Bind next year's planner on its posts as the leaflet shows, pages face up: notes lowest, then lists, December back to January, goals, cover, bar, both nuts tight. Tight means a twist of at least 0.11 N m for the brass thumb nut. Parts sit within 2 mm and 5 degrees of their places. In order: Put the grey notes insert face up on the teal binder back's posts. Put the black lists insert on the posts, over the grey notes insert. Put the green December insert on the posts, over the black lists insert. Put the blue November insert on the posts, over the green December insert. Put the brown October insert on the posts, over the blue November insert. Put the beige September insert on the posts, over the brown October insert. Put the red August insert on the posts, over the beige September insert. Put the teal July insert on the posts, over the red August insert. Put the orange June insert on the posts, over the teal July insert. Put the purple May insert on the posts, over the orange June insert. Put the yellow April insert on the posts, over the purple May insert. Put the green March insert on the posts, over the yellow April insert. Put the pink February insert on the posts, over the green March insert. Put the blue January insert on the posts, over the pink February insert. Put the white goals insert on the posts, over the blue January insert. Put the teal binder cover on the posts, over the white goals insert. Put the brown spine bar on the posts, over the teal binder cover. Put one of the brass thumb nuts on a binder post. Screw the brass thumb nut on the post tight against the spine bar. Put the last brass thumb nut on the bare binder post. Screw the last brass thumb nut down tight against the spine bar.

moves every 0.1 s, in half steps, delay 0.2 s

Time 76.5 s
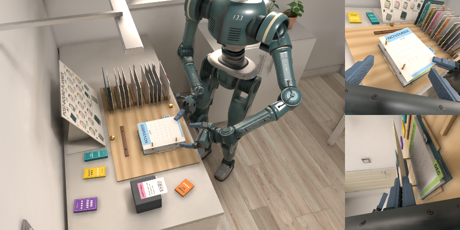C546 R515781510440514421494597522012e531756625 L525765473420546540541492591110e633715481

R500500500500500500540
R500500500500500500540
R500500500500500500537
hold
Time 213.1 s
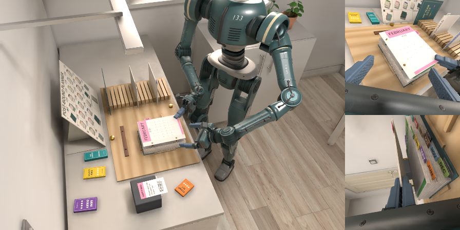C546 R515778511441507420497599511003e528756626 L525765473420546540541492591110e633715481

hold
R501504498502500501500
R501508498504500502500
R499510497506500501500
R499510497508500502518
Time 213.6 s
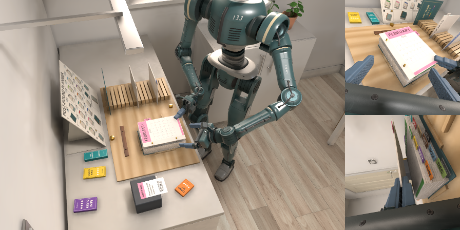C546 R515779511441508420497599512003e528756625 L525765473420546540541492591110e633715481

R501506498
hold
hold
hold
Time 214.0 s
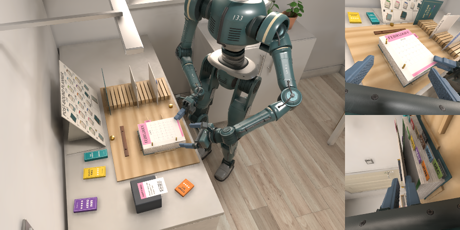C546 R515780510440510420496599516021e528756625 L525765473420546540541492591110e633715481

hold
Re490498497
Re477496492
Re469494490
